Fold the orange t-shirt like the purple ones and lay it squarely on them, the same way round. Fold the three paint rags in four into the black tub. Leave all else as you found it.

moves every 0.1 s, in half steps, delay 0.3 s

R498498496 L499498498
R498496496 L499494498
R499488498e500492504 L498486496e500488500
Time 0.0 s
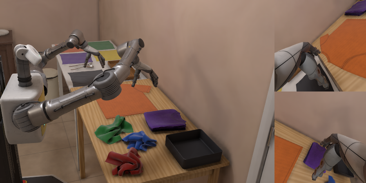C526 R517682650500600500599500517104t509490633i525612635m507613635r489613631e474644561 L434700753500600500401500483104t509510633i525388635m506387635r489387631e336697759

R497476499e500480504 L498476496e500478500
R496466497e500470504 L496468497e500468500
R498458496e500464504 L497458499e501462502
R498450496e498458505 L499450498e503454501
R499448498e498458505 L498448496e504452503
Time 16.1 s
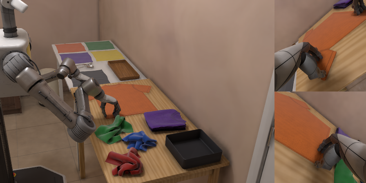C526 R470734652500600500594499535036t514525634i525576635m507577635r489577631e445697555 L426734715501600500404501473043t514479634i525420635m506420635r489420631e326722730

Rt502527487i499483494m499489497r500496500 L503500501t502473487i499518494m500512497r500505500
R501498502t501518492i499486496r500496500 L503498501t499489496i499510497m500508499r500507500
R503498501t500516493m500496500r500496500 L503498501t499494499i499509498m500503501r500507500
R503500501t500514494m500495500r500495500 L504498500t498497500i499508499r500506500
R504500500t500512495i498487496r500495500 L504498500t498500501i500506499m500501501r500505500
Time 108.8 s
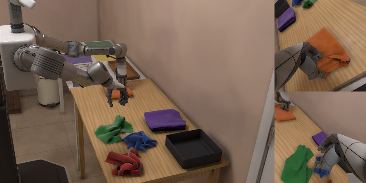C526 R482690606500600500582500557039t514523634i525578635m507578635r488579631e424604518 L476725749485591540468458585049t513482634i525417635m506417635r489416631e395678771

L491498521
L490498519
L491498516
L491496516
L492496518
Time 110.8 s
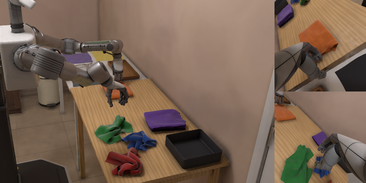C526 R482690606500600500582500557039t514523634i525578635m507578635r488579631e424604518 L469724767485591539468458585049t513482634i525417635m506417635r489416631e386676779

L495460498495500498500
L496466500
L496476500497500499500
L498486501
L498494501
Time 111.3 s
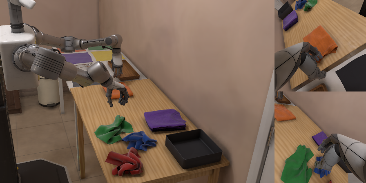C526 R482690606500600500582500557039t514523634i525578635m507578635r488579631e424604518 L468715767486592536468462586049t513482634i525417635m506417635r489416631e385673781

hold
hold
L500498488r500501500
L506498474497500499500t500499500m500501500
L509498463496500497500
L512500455496500497500t500498500i500501500m500501500r500501500
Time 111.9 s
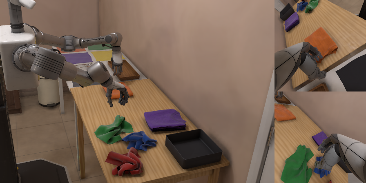C526 R482690606500600500582500557039t514523634i525578635m507578635r488579631e424604518 L468713767487593535467462587049t513482634i525417635m506417635r489416631e385671782

L514500447495500498500t500495500i500503500m500501500
L514498442495500498500t500498500i500502500m500501500r500501500
L514498438494500497500t500497500i500502500m500502500r500502500
L516500437494500497500t500500499i500501500m500501500
L516500437494500497500t500501500
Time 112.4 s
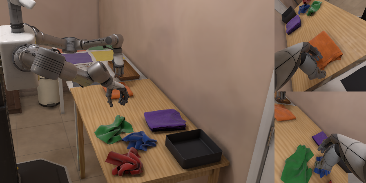C526 R482690606500600500582500557039t514523634i525578635m507578635r488579631e424604518 L471713756488594532467466588045t514480634i525418635m506418635r489417631e389673778

L516500437494500497500
L513500440494500497500
L511500444494500497500i500499500
L510504447494500497500
L509510445492500498500
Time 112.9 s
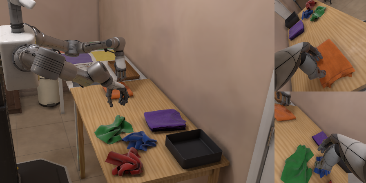C526 R482690606500600500582500557039t514523634i525578635m507578635r488579631e424604518 L476713739490596527466471590043t514479634i525420635m506419635r489419631e394677772

L511516444492500498500
L511522444494500497500
L508526448494500497500
L506528456494500497500
L504526466
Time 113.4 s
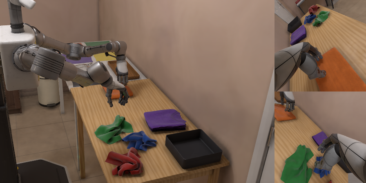C526 R482690606500600500582500557039t514523634i525578635m507578635r488579631e424604518 L480716723492597521466477591044t514479634i525419635m506419635r489419631e399680765

L502524478496500497500
L500522488
L496522497
L496522502
L498522501
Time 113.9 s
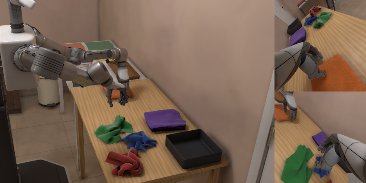C526 R482690606500600500582500557039t514523634i525578635m507578635r488579631e424604518 L483723712494598517465482592044t514479634i525419635m506419635r489419631e400685758

L498520501
L498518501
L498518501
L496516500
L496510500
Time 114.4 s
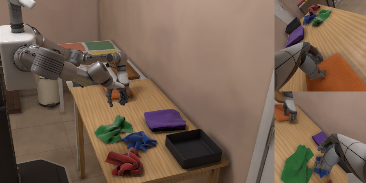C526 R482690606500600500582500557039t514523634i525578635m507578635r488579631e424604518 L483730711494599516465483592044t514479634i525419635m506419635r489419631e399688757

L498506501
hold
Lt500499500
L497506504
hold
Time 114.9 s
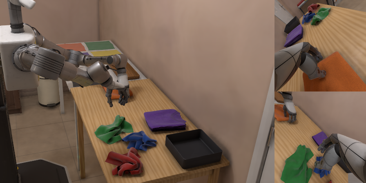C526 R482690606500600500582500557039t514523634i525578635m507578635r488579631e424604518 L483733711494599516465483592043t514479634i525420635m506420635r489419631e399689756

hold
Li500498501
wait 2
Lt500498500i500498501
L496504505t500497500i500501500m500501500r500504500
L496504505503500501500t501492499i500504500m500502500r500507500
L495504507t501486497i499508498m500505499
L495504507503500501500t501486497i499509498m500505499r500504500
L495502507505500502500t501486497i499509499m500506499r500503500
Lt500488497i500507499m500505499r500503500
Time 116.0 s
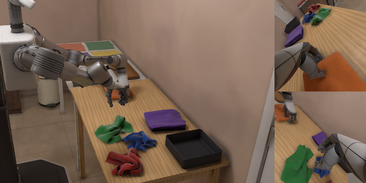C526 R482690606500600500582500557039t514523634i525578635m507578635r488579631e424604518 L483733711494599515465483592039t514476634i525421635m506421635r489423631e399689756

L496498505504500503500t500490498i500506499m500504500r500504500
L496498505505500502500t500492498i500506499m500504500r500505500
L496500505505500502500t499493498i500506499m500504500
L497500504505500502500t499493498i499506499m500504499r500504500
L497498504505500502500t500493498i499507499m500504500r500504500
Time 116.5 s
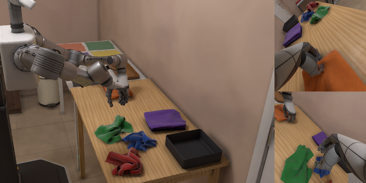C526 R482690606500600500582500557039t514523634i525578635m507578635r488579631e424604518 L482733712493598519465480592010t518458631i524434633m506429634r489429631e399689757

L496498505505500502500t500493498m500503500
L496500505508500502500t500492498i499507498m500503500r500503500
L497500504508500502500t500491497i499508497m500504499r500503500
L497500504509500504500t500490496
L496500505511500503500t500490496i499509497m500503499r500502500
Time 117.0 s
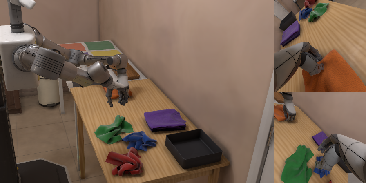C526 R482690606500600500582500557039t514523634i525578635m507578635r488579631e424604518 L482733713491597524466475590004t518456631i524436634m506435634r489435631e400687757

L496500505514500504500t500490496
L497500504514500504500t500490497
L496500502509500504500t500490496r500501500
L496500502505500502500t500489496m500503499
L496500502503500501500t500489496r500502500
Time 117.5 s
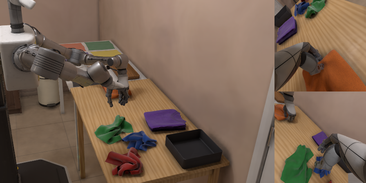C526 R482690606500600500582500557039t514523634i525578635m507578635r488579631e424604518 L481733715488594533467465587003t518456631i524437634m506437634r489438632e403685755

Lt500489496
Lt500489496i499509498
Lt500489496
Lt500488496i499510497
Lt501487496m500503500
Lt501487495r500501500
Lt501487495i499510497r500502500
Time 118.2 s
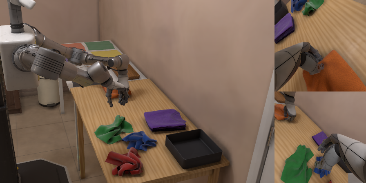C526 R482690606500600500582500557039t514523634i525578635m507578635r488579631e424604518 L481733715486591538468460585002t518456632i524437635m506438633r489440632e404684754

Lt501486495i499511497m500504499
Lt501486495
Lt501485494i499511496r500501499
Lt501485494i499511496m500504498r500502499
Lt501485494
Lt501485494r500501500
Lt501485494
Lt501485494
L496498502t501485494
L496494502t501485494
L497488504t501485494
L497482506t501485494
L498476508t501485495
L498474508t501485495
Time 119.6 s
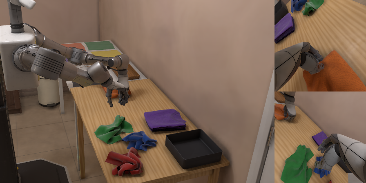C526 R482690606500600500582500557039t514523634i525578635m507578635r488579631e424604518 L481733715486591538468459585001t518456633i525438635m507440634r489443631e404684754

L496474509t501485494
L494474510t501485494i498512496r500501500
L496472509t501485494
L497472511t501485494m499505498
L495470512t501485494
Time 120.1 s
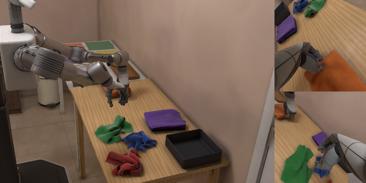C526 R482690606500600500582500557039t514523634i525578635m507578635r488579631e424604518 L481727717486591538468459585001t518456633i525438635m507439634r489443631e404682756

L494468515498500501500t501485494
L494466515496500500500t501485494
L493464517495500498500t501485494
L490462519494500497500t501485494
L488462520492500498500t501485494
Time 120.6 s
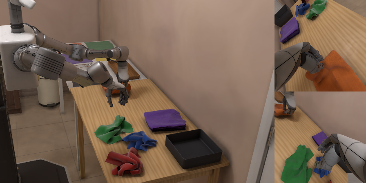C526 R482690606500600500582500557039t514523634i525578635m507578635r488579631e424604518 L480720720486592537468460586000t518456633i525438636m506440634r489444631e404679759

L489462522492500498500t501485494
L490462524491500496500t501485494
L489462522489500497500t501485494
L489464522492500498500t501485494i498513495
L489466522492500498500t501485494
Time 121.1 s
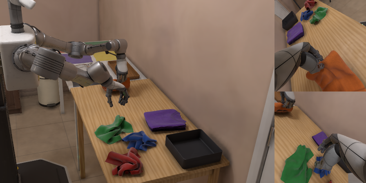C526 R482690606500600500582500557039t514523634i525578635m507578635r488579631e424604518 L478710725488594532467466588000t518455633i525438636m506440634r489444631e402676765

L489466522492500498500t501485494
L488466525492500498500t501485494
L488468525492500498500t501485494
L488468527489500497500t501485494
L489468526489500497500t501485494
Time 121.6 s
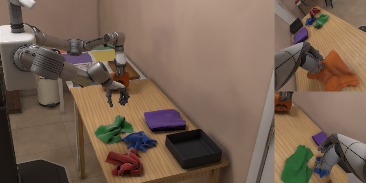C526 R482690606500600500582500557039t514523634i525578635m507578635r488579631e424604518 L476701730491597524466475591000t518455633i525438636m506440634r489444631e398674771

L488470525492500498500t501485494
L488470520492500498500t501485494
L491470516492500498500t501485494
L494470515492498498500t501485494
L496470509492498498500t501485494
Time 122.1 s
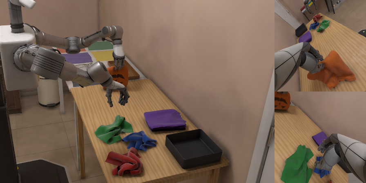C526 R482690606500600500582500557039t514523634i525578635m507578635r488579631e424604518 L474692736494599515465484592000t518455633i525438636m506440634r489444631e394671776

L497468506491498496500t501485494
L497466506491496496500t501485494
L496466505491492496500t501485494
L496468505492492498500t501485494
L496470505492492498500t501485494
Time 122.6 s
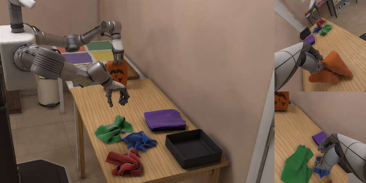C526 R482690606500600500582500557039t514523634i525578635m507578635r488579631e424604518 L473684739497600507464492593000t518455633i525438636m506440634r489444631e392669778

L496472505492492498500t501485494
L497476504494492497500t501485494
L497482504496492497500t501485494
L496486502496494497500t501485494
Lt501485494
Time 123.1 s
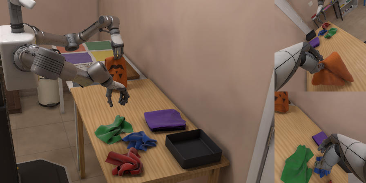C526 R482690606500600500582500557039t514523634i525578635m507578635r488579631e424604518 L473676740500600500457500590000t518455633i525438636m506440634r489444631e390668780

Lt501485494
L498498501t501485494
Lt501485494
Lt501485494
Lt501485494
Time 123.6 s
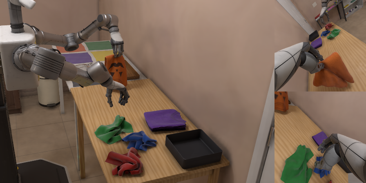C526 R482690606500600500582500557039t514523634i525578635m507578635r488579631e424604518 L473674740502600497454503588000t518455633i525438636m506440634r489444631e390668781

Lt501485494
Lt501485494
Lt501485494
Lt501485494
Lt501485494
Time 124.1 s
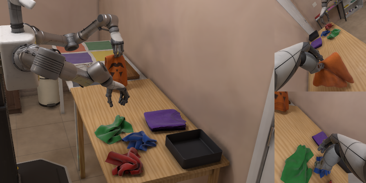C526 R482690606500600500582500557039t514523634i525578635m507578635r488579631e424604518 L473674740502600497454503589000t518455633i525438636m506440634r489444631e390668781

Lt501485494
Lt501485494
Lt501485494
Lt501485494
Lt501485494
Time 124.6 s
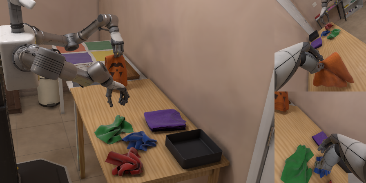C526 R482690606500600500582500557039t514523634i525578635m507578635r488579631e424604518 L473674740502600497454503589000t518455633i525438636m506440634r489444631e390668781

Lt501485494
Lt501485494
Lt501485494
Lt501485494
Lt501485494
Lt501485494
Lt501485494
Lt501485494
Lt501485494
Lt501485494
Lt501485494
Lt501485494
Lt501485494
Lt501485494
Lt501485494
Lt501485494
Lt501485494
Lt501485494
Lt501485494
Lt501485494
Lt501485494
Lt501485494
Lt501485494
Lt501485494
Lt501485494
Lt501485494
Lt501485494
Lt501485494
Lt501485494
Lt501485494
Lt501485494
L496498497500498500500t501485494
L496498493500492500500t501485494
L495498487500486500500t501485494
L493496483500484500500t501485494
L493496479500480500500t501485494e498518492
L493498474499476498500t501485494e498520492
L491500471499474498500t501485494
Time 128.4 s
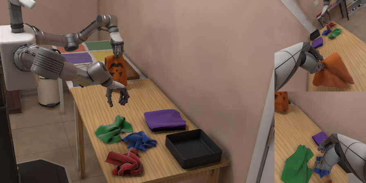C526 R482690606500600500582500557039t514523634i525578635m507578635r488579631e424604518 L473674738502600497449503586000t518455633i526438636m506440634r489444631e389669781

L490498469500474500500t501485494
L489498467500472500500t501485494
L488498466500470500500t501485494
L487498464499470498500t501485494
L487500464499472498500t501485494
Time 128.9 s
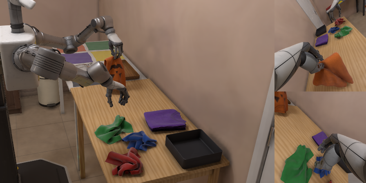C526 R482690606500600500582500557039t514523634i525578635m507578635r488579631e424604518 L471673731502600498431503572000t518455633i526438636m506440634r489444631e388673780

L487498464500474500500t501485494
L487498464500474500500t501485494
L486498462500474500500t501485494
L482500459500476500500t501485494
L481498456500476500500t501485494
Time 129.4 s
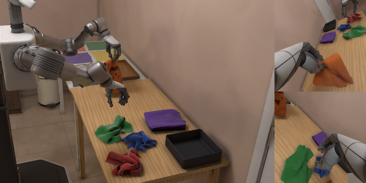C526 R482690606500600500582500557039t514523634i525578635m507578635r488579631e424604518 L468674721503600498414503551000t518455633i526438636m506440634r489444631e389677777

L476498452500474500500t501485494
L471500447500472500500t501485494e525488484
L469500444500472500500t501485494e527464499
L469500444500472500500t501485494e532450501
L468502445500472500500t501485494e537450496
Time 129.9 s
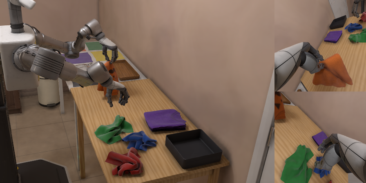C526 R482690606500600500582500557039t514523634i525578635m507578635r488579631e424604518 L464673710504600499404504528000t518455633i526438636m506440634r489444631e394679770

L470502448500472500500t501485494e541452487
L470500450498474501500t501485494e544456476
L473500455498478501500t501485494e540460474
L476502461498480501500t501485494e537464471
L481504469501482502500t501485494e532466476
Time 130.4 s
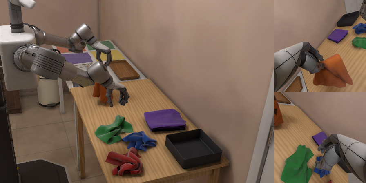C526 R482690606500600500582500557039t514523634i525578635m507578635r488579631e424604518 L457675694504600500400504501000t518455633i526438636m506440634r489444631e403667769

L486504478501486502500t501485494e524472482
L493504488499490503500t501485494e515480490
L499508494499494503500t501485494e507486496
L504514500499494503500t501485494e503488501
L510518501498494505500t501485494e501484506
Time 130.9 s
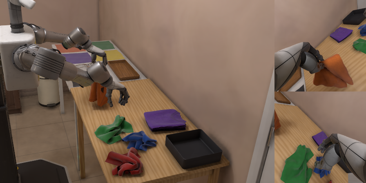C526 R482690606500600500582500557039t514523634i525578635m507578635r488579631e424604518 L452676685504600501402504483000t518455633i526439636m506440634r489444631e412658762

L514522501498496508500t501485494e501480506
L515524503498498508500t501485494e499476510
L518524504498498508500t501485494e500470512
L516524505498498508500t501485494r500501500e500468512
L516522505497498506500t501485494e499478507
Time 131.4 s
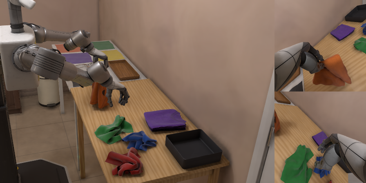C526 R482690606500600500582500557039t514523634i525578635m507578635r488579631e424604518 L454681684499600500403499478000t518455633i526439636m506440634r489444631e414654762

L519522506497498506500t501485494e497498504
L520524507498500505500t501485494e496510502
L520524507498500505500t501485494e497514499
L522524506497500506500t501485494e499510498
L524524507497500506500t501485494
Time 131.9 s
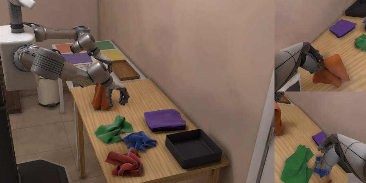C526 R482690606500600500582500557039t514523634i525578635m507578635r488579631e424604518 L459688684491600498403491476000t518455633i526439636m506440634r489445631e414648765

L525524509498500505500t501485494
L525526509498500505500t501485494
L525526509498500505500t501485494
L527526508498500505500t501485494
L527524508498500505500t501485494
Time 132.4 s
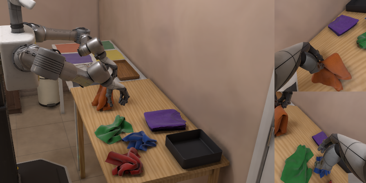C526 R482690606500600500582500557039t514523634i525578635m507578635r488579631e424604518 L466695686484599496404484476000t518455633i526439636m506440634r489445631e413651764

L525524509497500504500t501485494
L517518507t501485494
L506508503498500501500t501485494
Lt501485494
Lt501485494
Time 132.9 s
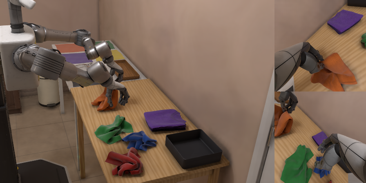C526 R482690606500600500582500557039t514523634i525578635m507578635r488579631e424604518 L474702688478597495405478477000t518455633i526439636m506440634r489445631e414653762

Lt501485494
Lt501485494
L505504504t501485494
L517514507499498503500t501485494
L524522507500498504500t501485494
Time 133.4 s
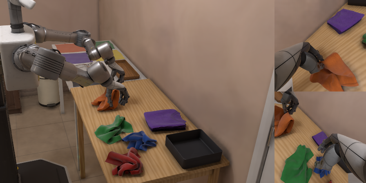C526 R482690606500600500582500557039t514523634i525578635m507578635r488579631e424604518 L475704688478597494405477477000t518455633i526439636m506440634r489445631e414654762

L527524508500500504500t501485494
L529524507497500504500t501485494
L530524509497500504500t501485494
L528524510499500503500t501485494
L527524508499500503500t501485494
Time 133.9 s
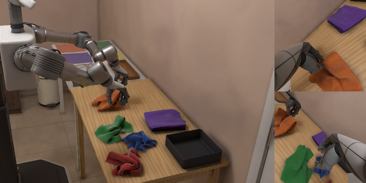C526 R482690606500600500582500557039t514523634i525578635m507578635r488579631e424604518 L481709690474596494406473477000t518455633i526439636m506440634r489445631e415656760

L527522508499500503500t501485494
L528522510499500503500t501485494
L527520508t501485494
L527520508498500501500t501485494
L525520509499500503500t501485494e511500478
